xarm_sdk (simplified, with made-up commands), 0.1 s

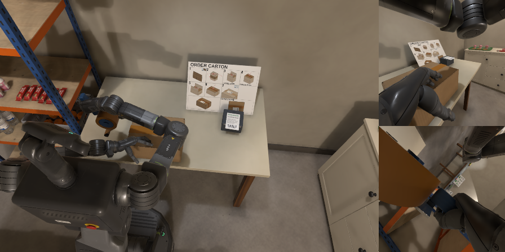R 489 192 1114, 79 59 -18, -61 72 -33, 0, tips 35 61 104, 20 35 72, 5 33 72, -9 29 69, -22 28 69. L 308 -109 952, -10 -65 -75, -81 49 -31, 94, tips 15 8 124, 21 -101 126, 4 -101 125, -16 -91 124, -28 -100 105. Base. Camera -264 -407 2047, 57 7 -82, 12 -99 0
right.set_servo_cartesian([488.8, 192.3, 1113.7, -118.4, 67.9, -80.0])
right.set_gripper_position(0)
right.move_thumb(35.3, 61.5, 103.7)
right.move_index(19.7, 35.2, 72.0)
right.move_middle(5.4, 32.9, 71.7)
right.move_ring(-8.9, 29.2, 69.4)
right.move_little(-21.7, 28.5, 69.1)
left.set_servo_cartesian([307.7, -109.1, 951.6, -157.3, -35.2, -134.8])
left.set_gripper_position(834)
left.move_thumb(14.8, 7.9, 124.0)
left.move_index(21.3, -101.4, 125.7)
left.move_middle(3.9, -101.2, 125.3)
left.move_ring(-15.8, -91.4, 123.8)
left.move_little(-28.2, -99.6, 104.9)
base.move(0.0, 0.0, 0.0)

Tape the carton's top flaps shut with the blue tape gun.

right.set_servo_cartesian([488.5, 193.9, 1119.9, -119.2, 67.4, -80.9])
right.move_thumb(34.0, 64.8, 102.3)
right.move_index(20.6, 45.4, 53.2)
right.move_middle(5.0, 45.3, 57.1)
right.move_ring(-10.3, 39.4, 46.5)
right.move_little(-21.8, 38.7, 44.2)
left.set_servo_cartesian([307.2, -107.8, 960.2, -158.3, -35.6, -134.1])
left.set_gripper_position(833)
left.move_thumb(14.8, 8.0, 123.9)
left.move_index(21.2, -100.8, 125.3)
left.move_middle(3.7, -100.7, 125.3)
left.move_ring(-14.8, -93.4, 122.8)
left.move_little(-27.5, -100.7, 104.3)
base.move(0.2, -0.1, 0.0)
